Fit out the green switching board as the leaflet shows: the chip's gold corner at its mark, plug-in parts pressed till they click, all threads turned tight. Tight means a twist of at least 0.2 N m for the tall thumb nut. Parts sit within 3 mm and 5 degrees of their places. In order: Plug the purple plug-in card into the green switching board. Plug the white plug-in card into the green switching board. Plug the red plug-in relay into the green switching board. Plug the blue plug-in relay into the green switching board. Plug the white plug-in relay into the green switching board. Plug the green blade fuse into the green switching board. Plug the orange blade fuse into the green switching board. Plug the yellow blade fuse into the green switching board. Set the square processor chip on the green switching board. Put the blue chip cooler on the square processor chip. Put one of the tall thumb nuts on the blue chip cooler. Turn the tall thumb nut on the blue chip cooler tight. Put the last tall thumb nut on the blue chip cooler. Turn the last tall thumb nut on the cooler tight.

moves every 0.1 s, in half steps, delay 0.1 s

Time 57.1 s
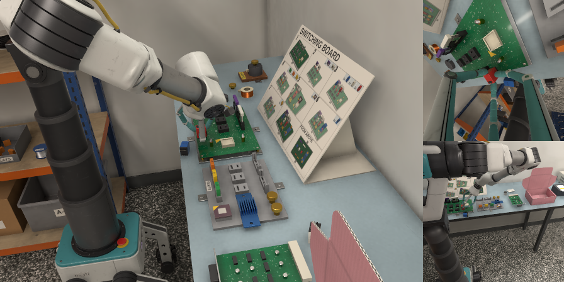C532 R479642491493583555420528448021t500478699i508505698m484510699e443534388

R498508504
R497508502
R497506502
R497502502
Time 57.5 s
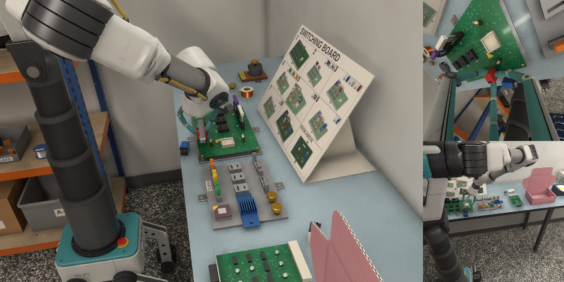C532 R479644491495587549420526446021t500478699i508505698m484510699e446531391

Rt500508498i499499500m507492497
hold
hold
Rt500504499i499500500m504496499
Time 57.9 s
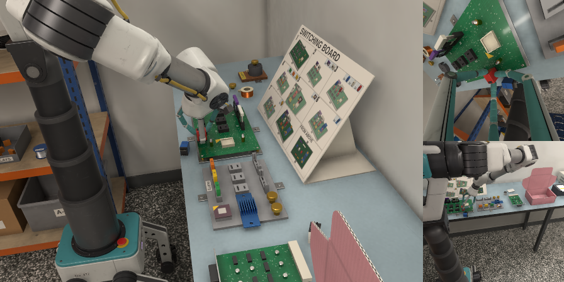C532 R479644491495587549420526446021t500478699i508504698m484510699e447531391

R498496501t500499500i500500499m500499500
Ri501501500m499500500
Rt500498500i502501500m499500500
Rt500498500i503502501m498501500
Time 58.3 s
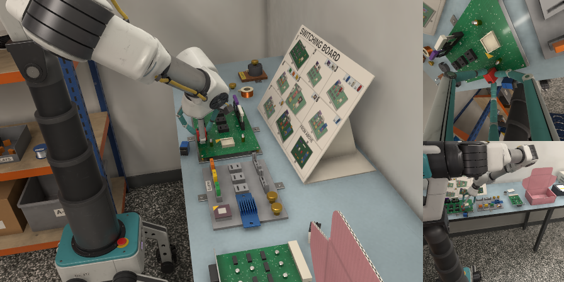C532 R479644491495587549420526446024t500476699i509505698m482511699e447531391

R497494502t500497500i503502500m498501500
R497484495t500495500i509505501m495502500
R498472490498502501500t500497500i511507501
R499464491491508504500t500500501i509505501
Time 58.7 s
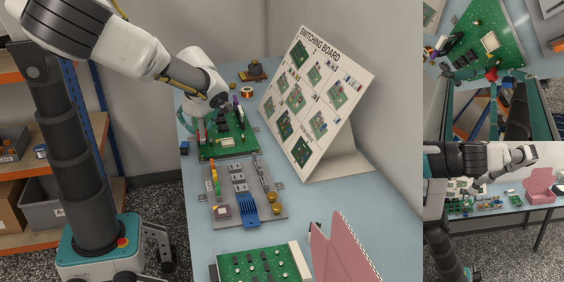C532 R479642490495587549420526446038t500471699i518510699m478513699e446530390

R498462501480516507500t500502500i505503500
R498466514465528510500t500502500e557436543
R496472525453540513500i501501500e579434572
R497480531444550510500e591450600
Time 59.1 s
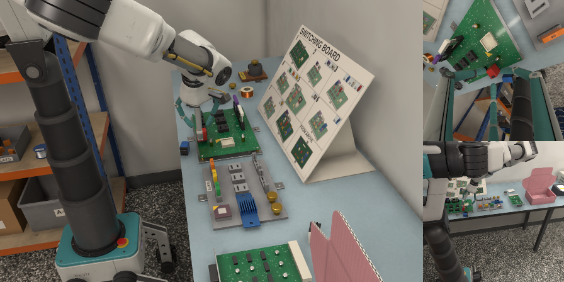C532 R479638490495592539414516452041t500473699i523513699m477513699e449525392

R498488536439558506500e596462623
R500496532442554501500e584480624
R500502524454544498500e564486606
R500508514472530498500
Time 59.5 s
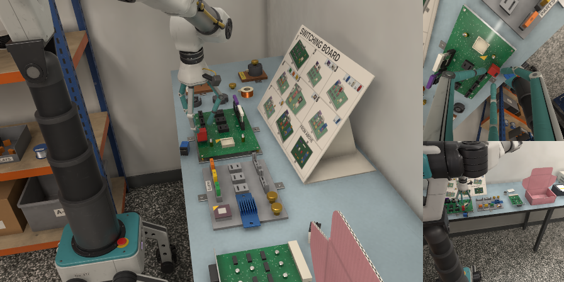C532 R479637493499600509403501477041t500473700i523514699m477513699e465517410

R496512505
R496510501
hold
hold
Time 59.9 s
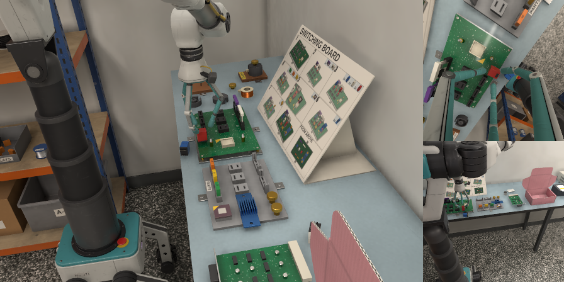C532 R479639493500600500401500486041t500473700i523514699m477513699e470517419

hold
R498502501
R500508500498498501500
R499514498
R499518498
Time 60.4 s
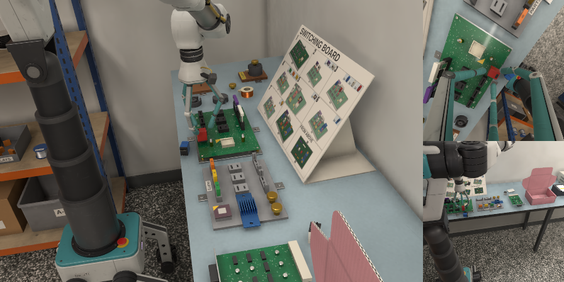C532 R479640493500600500401500486041t500473700i523514699m477513699e470518420

R497518500
R498516501t500503500i498499500m502499500
R498512501t500505500i496498500m504498500
R498508501t500505500i496498500
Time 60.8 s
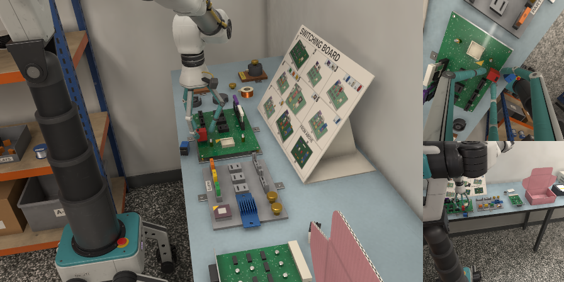C532 R479643493499600500401499486040t500474700i522513699m477513699e470520421

Rt500505500i497498500m504498500
Rt500505500i497497500m504498500
Rt500505500i497498500m504498500
Rt500505500i496498500m504498500
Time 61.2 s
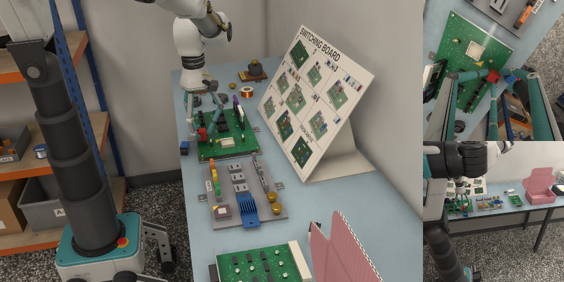C532 R479644493499600500401499486027t500481700i518510699m482510699e470521421

Rt500501500i496498500m504498500
Rt500503499i497498499m503498499
Rt500509497i489494496m511493496
Rt500516494i482490492m518489492
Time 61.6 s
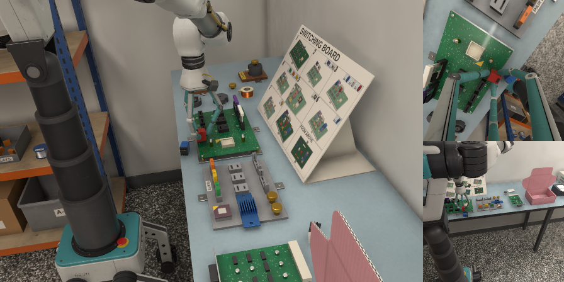C532 R479644493499600500401499486022t500484700i516509699m484509700e470521421

Rt500516494i480489492m521488491
hold
R497490502
R497474502
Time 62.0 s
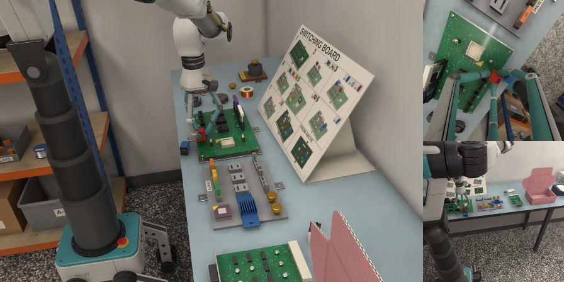C532 R479644493499600500401499486019t500487698i514509699m485509699e470521421

R504460509
R515450519
R534454538
R554466557e519490545
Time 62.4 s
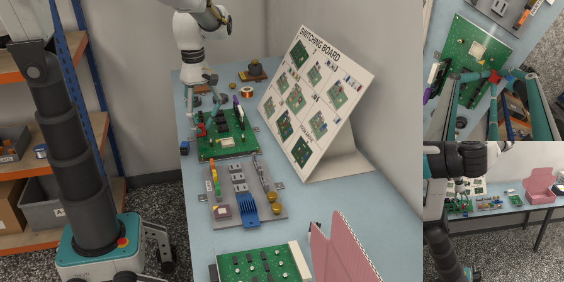C532 R481638494499600500401499486019t500487698i515509699m485509699e471517421

R564482567500502500500e523500557
R565494569
R552506554
R534514538
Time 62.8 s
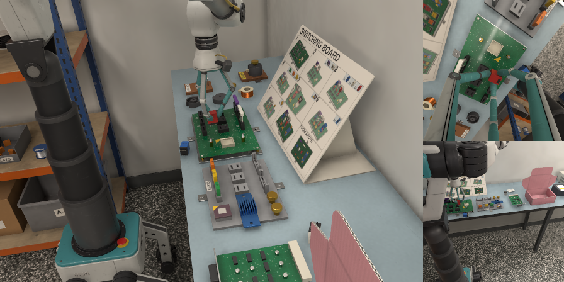C532 R490635503499600500401499486019t500487698i514509699m485509699e474517429

R517516520
R506516508t500513496i480489492m521489491
R501512502500500497500
R498506501
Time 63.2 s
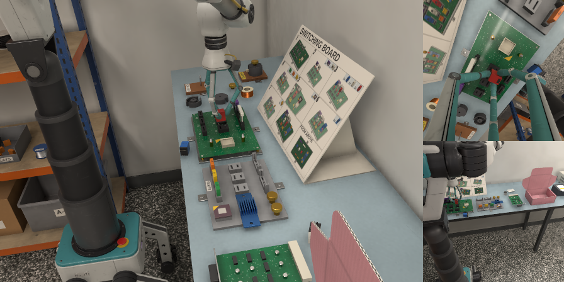C532 R494638508499600500401499487019t500487698i515509699m485509699e475520434

hold
hold
hold
R502500503500504503500
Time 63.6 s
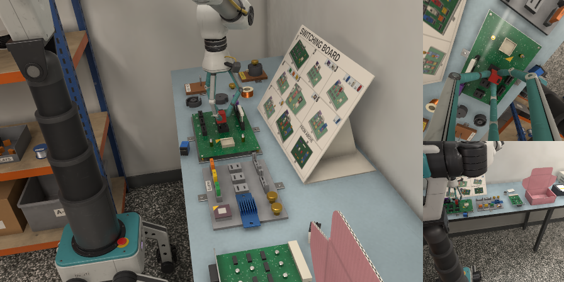C532 R495639508500600500401500486019t500486698i515508699m486509699e475521434

R505502504498508504500
R505506504
R502508503498506504500
R500508503
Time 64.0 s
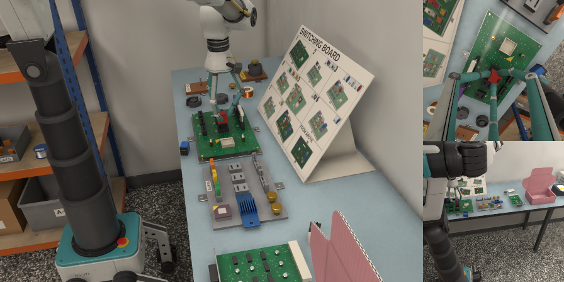C532 R496640508498600499401498490019t500486698i515508699m486509699e475522435

R498508501
R498508501500500500500
R498508501i479490492m521490492
hold
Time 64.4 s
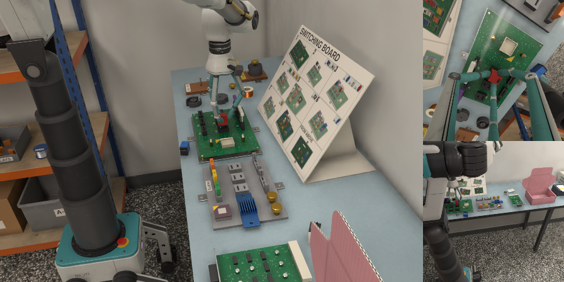C532 R496641508497600499400497491019t500486698i515508699m486509699e475523436

hold
hold
R496508501t500522492i468484485m533483485
R497514500t500532485i456477475m544476474
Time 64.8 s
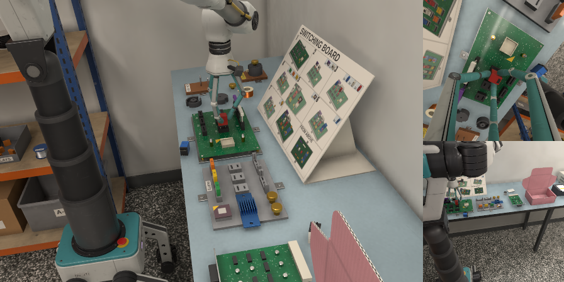C532 R496642508497600499400497491019t500487698i515508699m486509699e475523436

R497518500t500532485i455477474m545476473
R497522500m545476474
R494524499t500530487i455476475
R494526499t500529488i454477475m545474474
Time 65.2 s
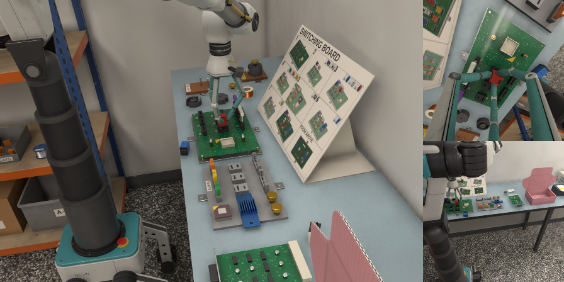C532 R496643508497600499400497491015t500490696i514507698m487510698e475524436

R496526498t500530486i457476476m542473475
hold
hold
hold
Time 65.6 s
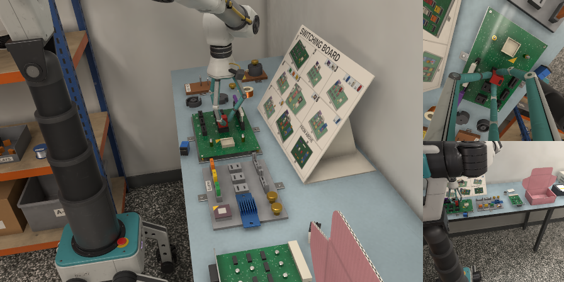C532 R497644508497600499400497491014t500491696i515505697m487508697e475525437

R493508500t500527488i460481479m539477479
R496500501t500522491i465484484m533480484
R498496501t500519493i470486487m529482487
R500494503t500517495i473488489m526484489
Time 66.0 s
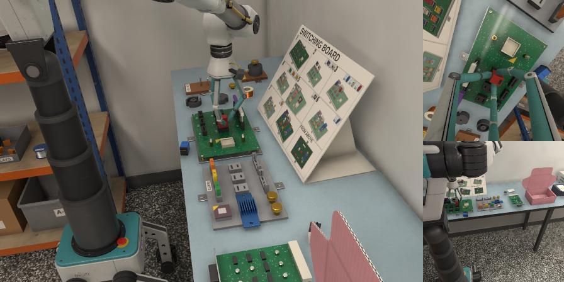C532 R497644508497600499400497491014t500490696i515505698m487509698e475525437

Rt500515495i475489490m524485489
Rt500514495i476490490m523486490
Rt500513496i477490491m522486491
Rt500512496i478490491m521487491
Ri479491492m520487491
Rt500511496m520487492
R500496503i480491492
Rm519487492
R500494503
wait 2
R498496501t500505499i490495497m510494497
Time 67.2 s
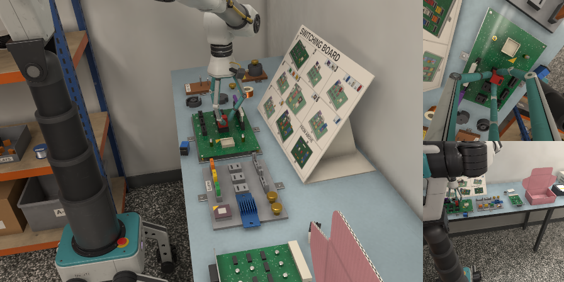C532 R497644508497600499400497491016t500490697i515506698m486509698e475525437

R498498501t500501500i499500500m500500501
Rt500499500i501500500m499500500
R498496501t500498499i501501499m499500499
R498484501i501501499m499500499
R497468502t500497500i502501500m498501500
R496454501t500489502i507505501m493504501
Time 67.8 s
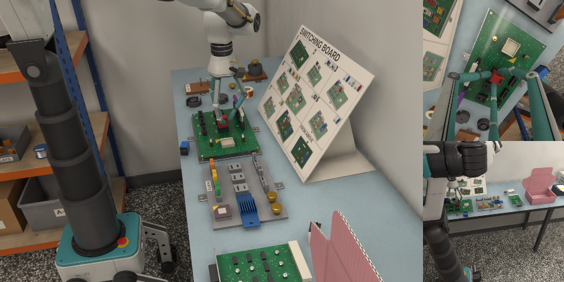C532 R497642508497600499400497491021t500488696i518507698m484510699e475524437

R492450499497498500500t500488502i506505501
R473460492488496501500t500490502i503504501
R451472485475490503500t500498501i498501500m500499500e510470532
R422486479459484507500i498500500e518472571
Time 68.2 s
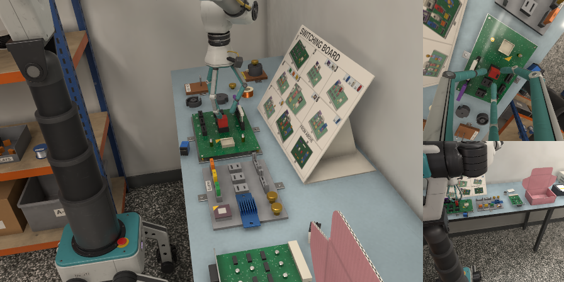C532 R494635507497600494401496489039t500474699i523512699m478514700e476519437

R402496471444478510500t500501500
R388508466433474515500
R389520463427472517500
R406540470428474519500
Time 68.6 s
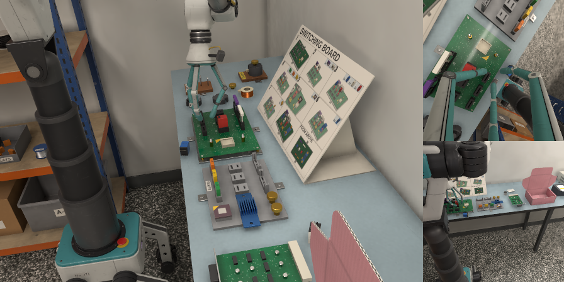C532 R477636499493591460404483479037t500476699i522512699m478513699e479518456

R429554479435476519500e484602631
R456556489448482517500e476604602
R475548496465488512500
R489534495480494507500
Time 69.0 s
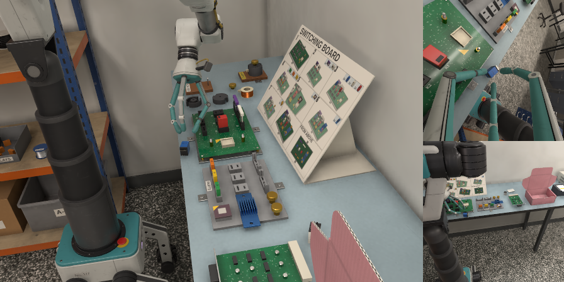C532 R467643494491573433409466476037t500476699i522512699m478513699e476533475

R495522493
hold
R498504497
hold
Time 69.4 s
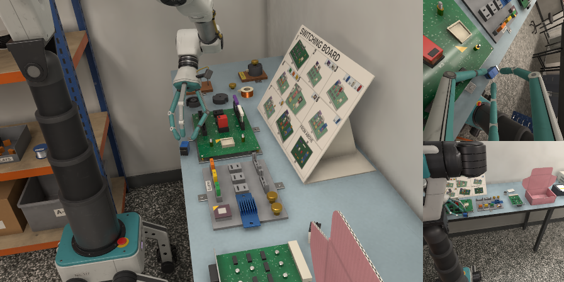C532 R467646493491570430410464476037t500476699i522512699m478513699e475536477

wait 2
R497502500
R498506497500502500500
R497510492500504500500
R498512490
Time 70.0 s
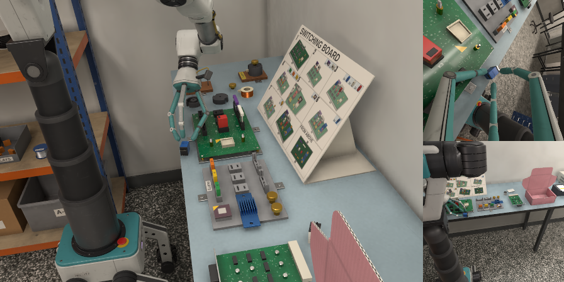C532 R467647493490571430409464477037t500476699i522512699m478513699e475537476

R496512488500504500500
R498510490t500502500i498499500m502498500
R497506492t500504500i496498500m504497500
R498504497t500504500i496498500m504498500
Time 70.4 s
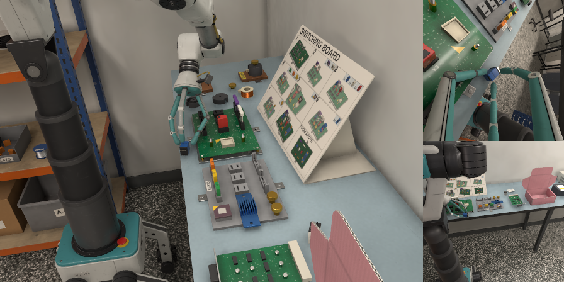C532 R467649491489571430409464478036t500476699i521512699m479512699e475538475

Rt500504500i496498500m504498500
Rt500504500i496498500m504498500
Rt500504500i496498500m504498500
Rt500499500i496498500m500499500
